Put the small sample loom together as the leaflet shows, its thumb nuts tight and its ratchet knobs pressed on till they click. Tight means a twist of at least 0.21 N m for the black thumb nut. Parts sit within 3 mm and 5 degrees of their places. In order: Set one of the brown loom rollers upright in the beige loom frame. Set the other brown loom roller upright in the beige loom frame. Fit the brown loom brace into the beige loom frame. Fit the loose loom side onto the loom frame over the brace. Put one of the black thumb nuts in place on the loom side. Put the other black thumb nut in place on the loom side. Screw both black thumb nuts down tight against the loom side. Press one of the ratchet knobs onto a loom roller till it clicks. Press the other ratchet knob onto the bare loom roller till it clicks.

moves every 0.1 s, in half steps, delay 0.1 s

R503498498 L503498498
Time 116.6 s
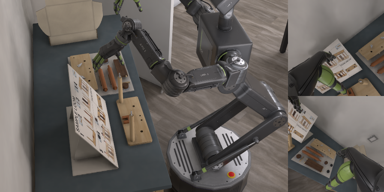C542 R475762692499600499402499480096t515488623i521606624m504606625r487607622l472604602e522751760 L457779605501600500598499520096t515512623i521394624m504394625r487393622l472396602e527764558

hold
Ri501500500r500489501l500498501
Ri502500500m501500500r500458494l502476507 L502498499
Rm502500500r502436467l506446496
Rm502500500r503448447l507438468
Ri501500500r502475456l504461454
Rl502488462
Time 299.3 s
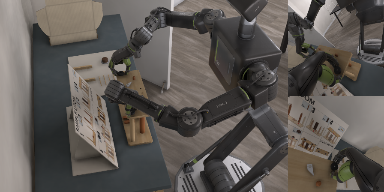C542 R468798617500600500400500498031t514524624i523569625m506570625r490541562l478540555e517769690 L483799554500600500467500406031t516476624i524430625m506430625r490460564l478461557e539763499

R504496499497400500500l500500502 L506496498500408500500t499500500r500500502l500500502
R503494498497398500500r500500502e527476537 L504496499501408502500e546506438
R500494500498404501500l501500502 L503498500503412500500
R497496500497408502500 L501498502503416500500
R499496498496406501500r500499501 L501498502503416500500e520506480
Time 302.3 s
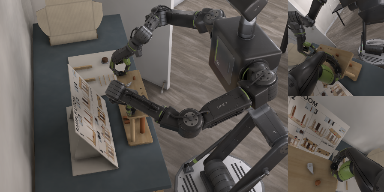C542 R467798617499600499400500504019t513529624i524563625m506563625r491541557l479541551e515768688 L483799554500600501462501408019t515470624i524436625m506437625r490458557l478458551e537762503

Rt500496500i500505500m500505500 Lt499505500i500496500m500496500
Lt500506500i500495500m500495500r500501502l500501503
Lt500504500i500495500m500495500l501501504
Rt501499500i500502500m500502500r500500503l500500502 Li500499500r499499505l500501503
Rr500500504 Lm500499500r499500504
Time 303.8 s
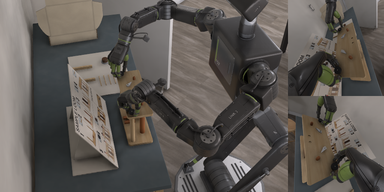C542 R468798617500600500456500410031t515524624i524570625m506569625r490540565l478539560e522764697 L484799554500600499569499428031t515476624i524430625m507430625r490460566l479460559e551766484

R502498499498402501500 L503496500500402500500
R502498499498400501500 L500496500501400502500
R503496498500400500500 L499498498500400500500e458498554
R503496498501422502500 L502498499500422500500
R503496498501462502500 L502496499498462501500
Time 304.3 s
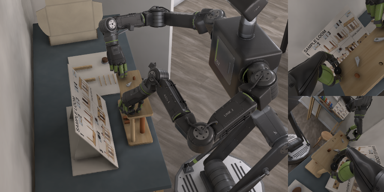C542 R468798616501600499552499415031t515524624i524570625m506569625r490540566l479539559e508766678 L483799554500600501598500519031t515476624i524430625m507430625r490460566l479460559e544767493

R504498499
hold
hold
hold
hold
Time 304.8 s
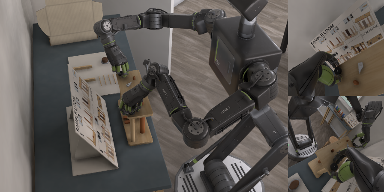C542 R468798617500600500560500420031t515524624i524570625m506569625r490540566l479539559e508766677 L483799554500600500596500528031t515476624i524430625m507430625r490460566l479460559e543767495

hold
hold
R503500500 L504500499
Rt500505500i500495500m500496500 Lt500496500i500505500m500505500
R503500500t500509500 L504500499i500509500
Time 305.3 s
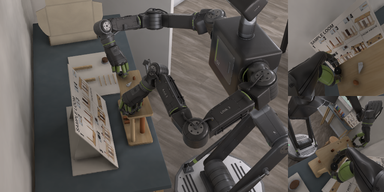C542 R468799617500600500560500420029t515524624i524569625m506569625r490540566l479539559e508766677 L483799554500600500596500528029t515475624i524431625m507431625r490460566l479460559e543767495

Rt500504500i500495500m500496500 Lt500496500i499504500m500505500
Ri500495500m500496500 Lt500496500i499504500m500501500
Ri499499500m501500500 Lt500495499m500503499
Rt502513497i499494498m500495498r500500499l500500499 Lt502483495i499509498m499509497r500500498l500500498
Rt503526491i498489496m500490495r500500497l500500497 Lt503472489i498515495m499515494r500500497
Rt504533486i498484494m499485493 Lt503469487i497517494m499516493l501500497
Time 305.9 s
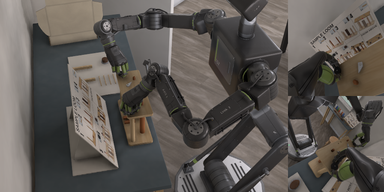C542 R467799617500600500560500420020t515530624i524565625m506565625r490540565l479539558e508767677 L483799555500600500596500528019t515470624i524437625m506436625r490460564l479460558e543767495

Rm499486494r500500497 Lt503471489r500500497
Ri497483494m499485494r500500497l501501498 Lt502478493i498512496m500512495r500500497l501499498
R503496498500504500500l501501498 L503498498500504500500l500500498
R505498496500528500500r500500497l501501498 L503500498500526500500r500500497l500500498
R506498498500556500500m500486494r500500497l500500498 L504500499500552500500l500500498
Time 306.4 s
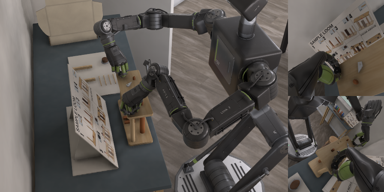C542 R467799617501600500552500415018t514531624i524564625m506564624r490540561l479540555e509767679 L483799554500600500598500520018t515471624i524438625m506436625r490460561l479460554e544767493

R506498498500566500500 L504500499500564500500t502476491r500499497l500499498e529496459
R503498498500568500500r500501497l500500498e534494552 L504500499502568499500t503473489i497514495m500513494l500499498
R503498498500568500500 L505500496502566499500t503470488i497515495m500515494r500499498l500499498
R503498498500570500500 L503500498500566500500t503469487i497516494m499516493r500499498
R503498498500570500500t507531487r499501499l500501499 L504498499500568500500i497517494m499516493l500499499
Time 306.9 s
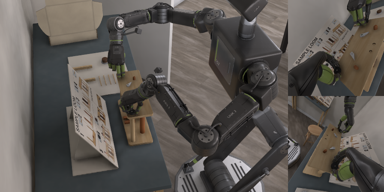C542 R468799617501600500497500400018t513531624i524564625m507564624r490541557l479540552e517766691 L484799554500600500594500465018t515470624i524437625m506436625r490459557l478459552e550766485

R503498498500568500500 L503498498501568502500r499499499
R503498498500568500500 L503498498501566502500t502470488r499498499
R503496498500570500500r500502499l500501499 L503498498500566500500t501477492i498513496m501511496
R503496498500570500500t508529489i498486496m499487495 L503498498500568500500t499481493i498511496m501510496
R503498498500570500500t509531487i498485495m499486494 L503498498500568500500t498479493i498513496
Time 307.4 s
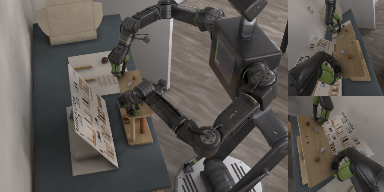C542 R468799617500600500437500422018t511531623i524563625m507564625r490543556l478542551e523764698 L484799554500600500555500417018t518470624i524437626m506437625r490457556l478458551e551766484

R502496499502570499500 L506498498500568500500t497477491i497513495m500512495
R502496499502566499500i497486495 L505498496498562501500t496474489i497515494m500514494
R502496499501542502500t512529488i496487495 L503498498498540501500t496473489
R502496499501516502500t514528489i497488496 Lt495472488i498517493m500515493
Lt495471488
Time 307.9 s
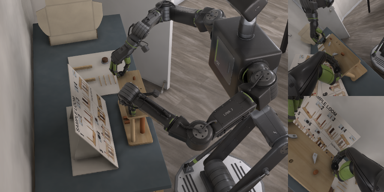C542 R468799616499600499408499462017t508531623i524562625m507565625r490543556l478542551e521765696 L484799554500600500509500400017t520469624i523437625m506437625r490457556l478458551e545766491

Lt494471487
Rt516528490i497489496m498486494 Li497516494
Rt516527490
Lt493472488m499514494
Rt516527490
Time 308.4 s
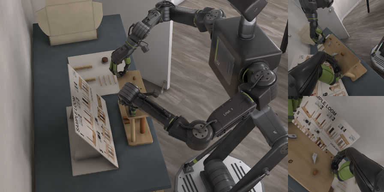C542 R468799616500600500407500462018t511530624i525562625m506565625r490543556l478542551e521766695 L484799554500600500509500400017t520469624i524438625m506437625r490457556l478458551e545766491

Lt492472488i498515494
Lt492473489i498515495m500513494
Rt511521493i497491497m500490496 Lt496480493i499511496m500510496
Rt496506498i499497499m500497499 L503498498500502500500t498493498i499504499m500504499
Rt492497500i501502500m500501500 Lt500501500i499499500m500499500
Rt493495500i501504500m500503500 Lt500503500i499497500m500497500
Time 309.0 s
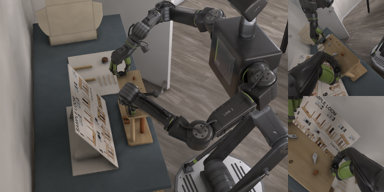C542 R468799616500600500407500462018t518531624i524562625m506565625r490543556l478542551e521766695 L484799554500600500509500400018t519469624i524437625m505436625r490457556l478458551e545766491

Rt495494500i501506500m500505500 Lt499505500i500496500m500496500
Rt498492500i500508500m500508500r500498504l500498503 Lt497508500i500493499m501493499r500502504l501502503
Rt501494500i499505500m500504500l501497505 Li500494500m501494500r500501504l500501503
Rt502497500m500501500r500498507l500499503 Lt497504500i500496500m501497500r500502507l501502505
Rr500500504l501499505 Ll500501503
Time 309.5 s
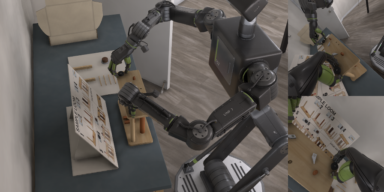C542 R468798617500600500407500463035t513522624i525571625m506573625r490542559l478540553e521766695 L484799554500600500509500400033t518477624i523430625m506429625r490459559l478459553e545766491

Rt501501500r500500502 Lr500500504
Rr500500502l501499504 Lr500500502l500500502
Ri500501500r500499504 L503498500500494500500t499500500r500500503l501501503
R503498500500496500500t501507499i499498500m500497499r500499502 L503498500500460500500t500493499i500503499m500503499r500501501e519498476
R503498498500490500500t500501500i500501500m501500500r500499502 L504498499500426500500t499498500i500502500m500502500r500500502
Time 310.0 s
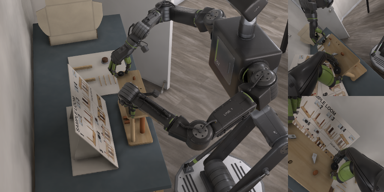C542 R468799617500600500407500463034t515522624i524571625m506572625r490541564l479539559e521766695 L484799554500600500510500401035t516478624i523429625m507428625r490459565l478461558e545766491

R503496498500488500500t501509498i499496499m500496499r500500499l500500499 L506496498501410502500t500490499i500505500m500505499r500500499
R504496499500490500500t500498500i500501500m500501500r500500501l500500501 L504496499501410502500t500502501i500498501m500499501r500500501
R503496500500490500500t500506499i500497500m500497499r500500499l500500499 L501496502503410500500t501492499i500503500m500504499r500500499l500499499
R500498500500490500500t501511498i500495500m500495499r500500497l500500498 L501498502502412499500t500505501i500498500m500498500r500500501l500500501
R502498499500488500500i499494499r500500497l501500497 L501498502500408500500m500499500l500500501
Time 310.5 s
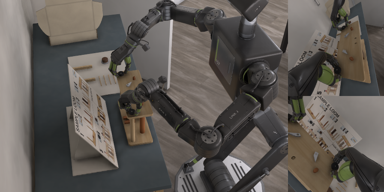C542 R468798617500600500412500453025t515528623i524569625m506569624r490540565l479539559e522765697 L484799554500600500582500443024t516471624i523432625m507432625r490460566l479461559e551765483

R502496499498488501500t499494501i500502500m500502501r500500502l500500501 L501496502500408500500i500498500m500498501
Rt499491502i500504501m500503502r500500502 L500494500501438502500
R502498499500498500500t498490501i501504501m500504501r500500502l500500502 L502496499500474503500
R503498498t499495501i500502501m500502501r500500501
Rt500500499 L503498498499500498500
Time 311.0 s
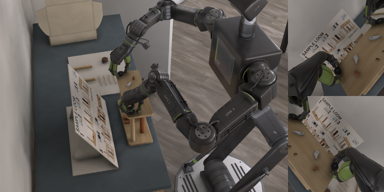C542 R468798617500600499415500448032t515523625i524570625m506570626r490540565l479539559e522764697 L483799554499600500600501494031t515476624i523430625m507430626r490460566l479461560e547765487

Rt500502500i500499500m500499500 L503498500
hold
Rt500501500
hold
hold
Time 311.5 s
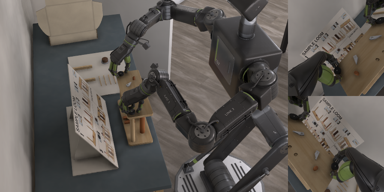C542 R468798617500600500415500448031t515524624i524570626m506570626r490540566l479539559e522764697 L484799555500600499600500494031t515476624i523430625m507430626r490460566l479461560e547765488

R502498499 L503500498
R500500500t500505500i500494500m500494500 L502502499t500494500i500505500m500506500
R500500500 L502502499i500509500
Ri500494500m500494500 Li500504500m500506500
Rt500501500m500495499 Lt499500500i500505500m500501499
Rt501512497i499493498m500494497r500501499l500500499 Lt500493498i500503499m500504498r500500499
Rt502524492i498488496m499489495r500500497l500500498 Lt502480493i499509497m499510495r500500497l500499498
Rt504533486i497483493m499485492l501500497 Lt503468488i498514495m499516494l501500497
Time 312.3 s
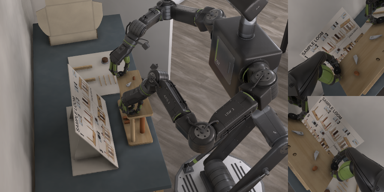C542 R467799617500600500415500448021t515527624i524564626m506564626r490540566l479539559e522765697 L483799555500600500600500494022t515473625i524436626m507435625r490460566l479461560e547765488

Rm499485493r500500497 Lt504467486i497515494m499516493r500500497l501499497
Rt504532487i497482494m500484493r500500497l501501497 Lt503468487i497516494m499516493r500500497l501499497
Rr500500497 Lm499517493r500500497
Rt503531487r500500497l500500498 L502496499500506500500t501472489i498514495m500515494r500500497l500500498
Rr500500497l500500498 L503498498500530500500t501475491i499512496m500513495r500500497l500500498
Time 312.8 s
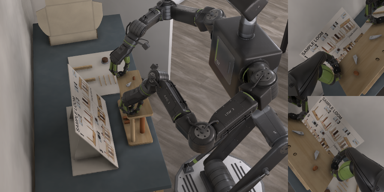C542 R467799617500600499415500448019t516530624i523563626m506563625r491540561l479540555e522765697 L484800555500600500600500494018t517470624i523437625m505436625r490460562l479460555e547765488

Rt503530488i498483494m499485494l500500498 L503498498500554500500t500478492i499511496m500511495l500500498e520492473
Rt502529489i498484494m499486494r499501498l500501498 L505498496500566500500t499474490i498513496m500513495r500499497l500499498
Rt502528489i498485494 L504496499503564500500t499473489l500499498
Rt502527490i497486495m499487495r500501499l500501499 L503496500503540500500t497471488i497516495m500514494
Rt502526490r500501499l500501499 L504496502501516502500t495469487i498517494r500499499l500499499
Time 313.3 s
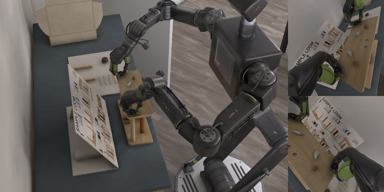C542 R467799617500600500415500448019t515529624i524563626m506563625r490541558l479540552e522765697 L484800554500600500587499451017t521469624i524436625m505438625r490459558l478459552e551764483

Rm499488495 L504496502t493469487r500499499l500499499
Rt502526491r500501499l500501499 Lt492470487
Rr500501499 Lt491471488i497516494r499499499
Lt491473489i497515495m501511495
Lt490474489i497514495
Lt489475490m501510496
Lt488476490i497513495
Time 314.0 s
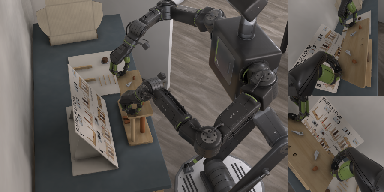C542 R468799617500600500415500448019t515529624i523563625m505563625r490542556l478542551e522765697 L484800554500600500584500445016t521469624i524437625m505438625r489457556l478458551e552764482

hold
L503496500500504500500t489477491
L503496500500520500500
L503496500500534500500t491476490
L504496499500526500500t491475490
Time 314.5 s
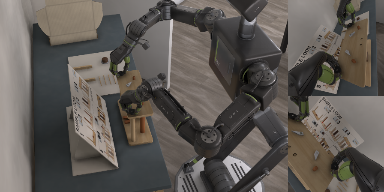C542 R467799617500600500415500448019t515529624i523563625m505563625r490542556l478542551e522765697 L484800554500600500578500438017t517470624i523437625m505438625r489457556l478458551e552764482

hold
L503496500t491473489i498515495m501512495
Lt491473488m501512494
hold
hold
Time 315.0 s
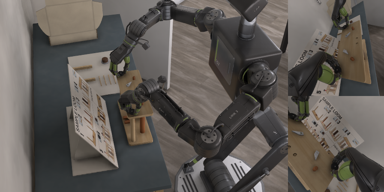C542 R467799617500600500415500448019t515529624i523563625m505563625r490542556l478542551e522765697 L484800554500600500574500433017t517469624i524436625m505438625r489457556l478458551e552764482

hold
R502498499500520500500
R502498499500540500500
R503498498501548502500e479506476 Lt492472488i497517494m501513494
R502498499501550502500t503520493i499492497m500491496r499501499
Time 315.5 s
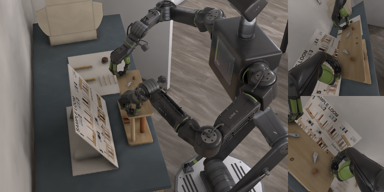C542 R467799617500600499408500461018t513529624i523562625m506563625r490542556l478542551e521766696 L484799554500600500574500433017t516469624i524436625m505438625r489457556l478458551e552764482

R500498500502550499500m500490496
R501496502502546499500t508522492i499492497m500488495
R503496500501530502500t511527491i498491497m499485494 Lt492473488
Rt513531488i498490496m499483493
Rt514531488
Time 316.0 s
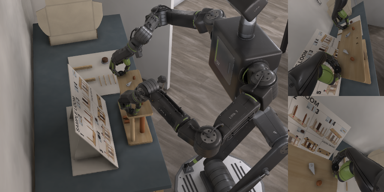C542 R467799616499600500400499500017t507529623i524559624m507565625r490543555l478542551e515768688 L483799554500600500574500433017t515469624i524436625m505437625r489457556l478458551e551764483

Rt515531488i498491497
Rt516530489i498492497
hold
Rt516527490i498492497m498485494
Rt516526490i498493497m498486494
Rt515525491
Rt514524491i499494498
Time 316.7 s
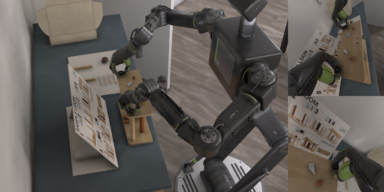C542 R468799616499600500400499500018t511529624i523559624m507565625r490543555l478542551e515768688 L483799555500600500574500433018t514469624i524436625m505437625r489457556l478458551e551764483

Rt510518495i499495499m499489496 Lt496480493i498513496m501510496
Rt503506499i500498500m500496499 Lt498493498i499505499m501504499
R501498502t499499500i500501500m500501500 Lt500501500i500499500m500499500
Rt500497500i500503500m500503500 Lt499503500i500497500m500497500
Rt501496500i500506500m500505500 Lt498505500i500496500m500495500
R503498500499502498500t503489500i501515500m500512500r500498504l500498504 Lt499509500i499493499m501491499r500500503l501502503
Rt503491500i500517500m500508500r500499503l500499503 Lt500507500i499493499m501491499r500501504l500501503
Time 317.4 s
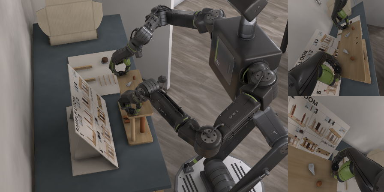C542 R467799617499600500400499500024t511526624i524562625m507568626r490543555l478542551e515768688 L484799554500600500573500432024t514472624i524432626m505434626r489457556l478458551e552764482

Rt503495500i500510500r500498507l501498506 Li500497500m501495500r500502507l500501504
R503496498r500499504 Lt501501500m501500500r500501504l500501502
R503490498l500500503 L503492498r500499504l501502504
R502484499i500499500r500500502l500500502 L503484498i500501500r500500502
R498478504500498500500r500500502 L507476492503496500500r500500502l501501504
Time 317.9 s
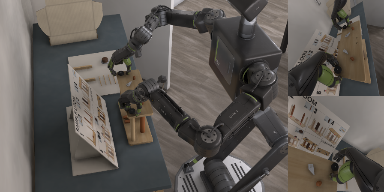C542 R467798617500600499400500501043t514518624i524576625m507576626r490540562l478540557e515768688 L484799554500600500573500432037t515479624i524427626m506427625r490459563l478460556e551764482

R492476513500496500500t500499500i499500500 L512470483504492499500l501500502
R483484530500492497500r500500502l501500501 L521468467508488497500r500500501
R472498546499486496500i500501500r500500502 L527470455512482496500r500501501
R467518559498482497500l501500501 L534476445516476495500
R467536567498478497500 L538484437518472494500
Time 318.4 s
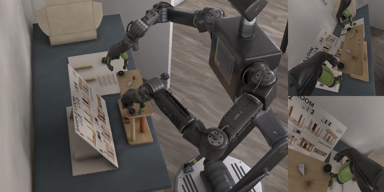C542 R463795623502600499400502494044t514517624i523576625m507576626r490540565l479540559e518765693 L487792548501600506579502439036t515479624i524427626m506428625r490459565l479461559e557762477

R481552564498476497500 L538488434518472491500e568498454
R496566555497476500500 L537494433518472491500e571494458
R514574539500476503500 L537498435517472492500
R530580527500476503500e540492530 L539504436517470492500
R542580519501476504500 L538506437517470492500
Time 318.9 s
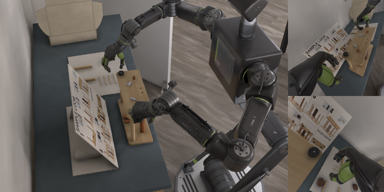C542 R459811639504600499404504472044t514517624i524577625m507576626r490540566l479540559e531764705 L497789531504597523593505463036t515479624i524427626m506428625r490460566l479461559e576762465

R544580515501474504500 L539510439516472491500
R538572514499474506500 L540512443516472491500
R528558514499478506500 L538510447516472491500
R518540514500484503500 L537506453514474492500
R510522510500490500500 L533504461512476493500
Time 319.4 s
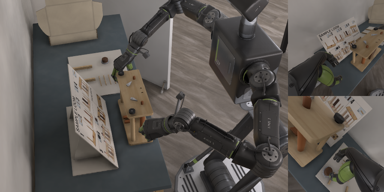C542 R469831643500600500413500451044t514517624i524577625m507576626r490540566l479540559e539762710 L507792516503592539600501491036t515479624i524427626m506428625r490460566l479461559e597760459

R504508505500494500500 L524500475509484496500
L515500484505490496500
L508500491
hold
L503498500500500500500
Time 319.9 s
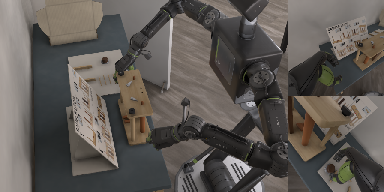C542 R470834644500600500416500446044t514517624i524577625m507576626r490540566l479540559e540762710 L512793509500589545600497505036t515479624i524427626m506428625r490460566l479461559e606757457

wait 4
R501498502 L501498502
hold
hold
hold
R501502502t501501500i500499500
R501508502
R502518503
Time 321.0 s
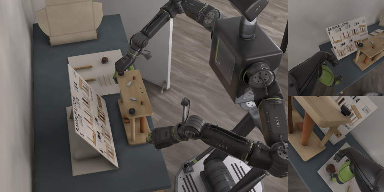C542 R470835645500600500416500446044t515517624i524576625m507576626r490540566l479540559e540762710 L512793509501589545600497505036t515479624i524427626m506428625r490460566l479461559e606757458

R502522503
R503522500
R503520500
R501514502
R500506500
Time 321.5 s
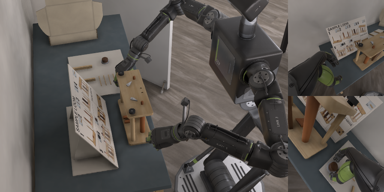C542 R470841645500600500416500446043t515518624i524576625m507576626r490540566l479540559e539765710 L512793509501589545600497505036t515479624i524427626m506428625r490460566l479461559e606757457

hold
R503498500
R503498500t500504500i500496500m500494499
hold
Rt500504500i500496500
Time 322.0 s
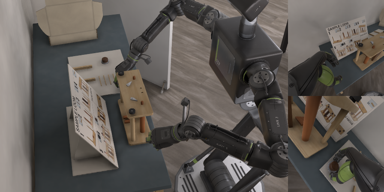C542 R470842645500600500416500446039t515520624i524574625m507573625r490540566l479540559e539765709 L512793509501589545600497505036t515479624i524427626m506428625r490460566l479461559e606757457

Rt500504500i500496500m500495500
Ri500496500
Rt500504500i500496500m500496500
Rt500499500i500496500m500501500
Ri500496500m500501500
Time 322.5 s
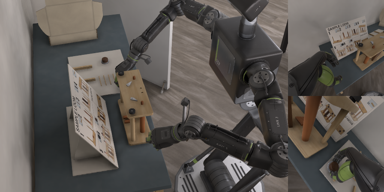C542 R470842645500600500416500446030t515523624i524568625m507568625r490540566l479540559e539765709 L512793509501589545600497505036t515479624i524427626m506428625r490460566l479461559e606757458

Rt500507499i499498500m500497499
Rt501516497i499496499m499493498r500500497l500500497
Rt501514497i499498499m499494498
Rt501510498i500497499r500500497
Rt501510497i499495498r500500497l501501498
